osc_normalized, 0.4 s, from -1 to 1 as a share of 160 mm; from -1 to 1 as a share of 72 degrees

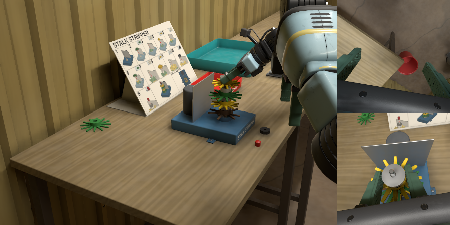R 552 -385 189, 73 -21 -65, -26 -96 1, 38. L 429 57 287, 0 0 -100, 0 100 0, 110. Base. Camera 581 824 629, 12 -90 -42, -99 -12 -2

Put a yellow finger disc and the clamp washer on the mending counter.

[0.005, -0.002, 0.270, 0.000, 0.000, 0.000, 0.49, 0.000, 0.000, 0.000, 0.000, 0.000, 0.000, -1.00, 0.000, 0.000, 0.000]
